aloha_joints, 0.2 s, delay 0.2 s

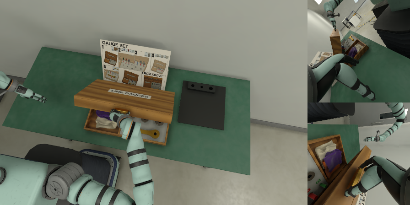R joints 130 127 -123 131 -69 50 78, 381 -334 274, 65 0 -76, 2 100 1, 45, tips 13 -1 105, 12 75 106, 5 38 52. L joints 132 68 -144 117 -18 36 81, 392 171 183, 0 0 -100, 1 100 0, 81, tips 13 11 103, 18 -88 105, 3 -90 105. Torso joints 292. Base. Camera 141 -545 1107, 35 7 -93, 18 -98 0
[2.301, 1.179, -2.507, 2.047, -0.319, 0.630, 1.414, 1.00, 0.013, 0.011, 0.103, 0.018, -0.088, 0.105, 0.003, -0.090, 0.105, 2.265, 2.220, -2.147, 2.279, -1.205, 0.873, 1.360, 0.56, 0.013, -0.001, 0.105, 0.012, 0.075, 0.106, 0.005, 0.038, 0.052, 0.292, 0.000, 0.000, 0.000]

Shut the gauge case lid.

[2.301, 1.179, -2.508, 2.047, -0.319, 0.629, 1.414, 1.00, 0.013, 0.011, 0.103, 0.018, -0.090, 0.105, 0.003, -0.090, 0.105, 2.169, 2.328, -2.151, 2.379, -1.260, 0.874, 1.337, 0.37, 0.011, 0.034, 0.102, 0.016, 0.040, 0.099, 0.005, 0.038, 0.052, 0.292, 0.000, 0.000, 0.000]
